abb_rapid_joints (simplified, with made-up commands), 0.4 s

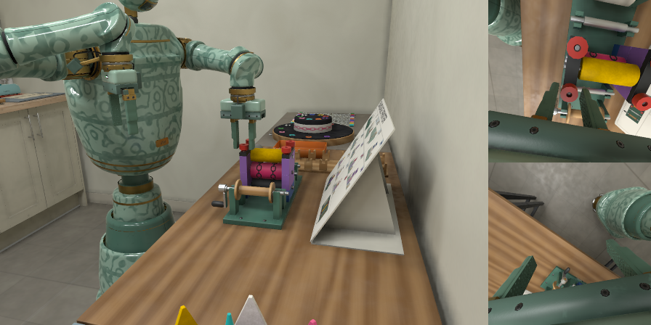R joints 99 76 -77 128 -125 126 -56, 363 -331 260, 0 0 -100, -90 43 0, 110. L joints 89 -5 -82 63 117 -116 26, 514 -65 167, 0 0 -100, 98 18 0, 34. Torso joints 321. Base. Camera 1024 -899 424, -50 81 -30, 86 51 -3
T_ROB_R: MoveAbsJ [98.6,76.2,-76.5,128.4,-125.5,126.2,-55.8], v10, fine, tool0;
T_ROB_R: g_MoveTo 110.0;
T_ROB_L: MoveAbsJ [89.3,-4.6,-81.5,63.3,116.8,-115.9,25.9], v10, fine, tool0;
T_ROB_L: g_MoveTo 33.7;
Set_torso [320.7];
Set_base [0.0,0.0,0.0];

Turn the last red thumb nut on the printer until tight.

T_ROB_L: MoveAbsJ [94.0,-4.4,-89.2,62.8,121.2,-108.9,74.7], v80, fine, tool0;
Set_base [-0.1,-0.1,0.0];
